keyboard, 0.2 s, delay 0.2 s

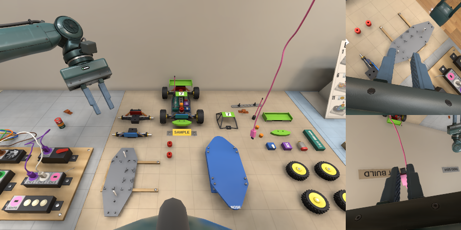R 269 -53 271, -45 65 61, -80 0 -60, 12. L -189 302 353, 39 76 -51, -79 0 -61, 26. Base. Head 0 43. Camera 1295, 0 68 73, 100 0 0

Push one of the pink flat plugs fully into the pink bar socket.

R> a29 r4 w15 j1 x12
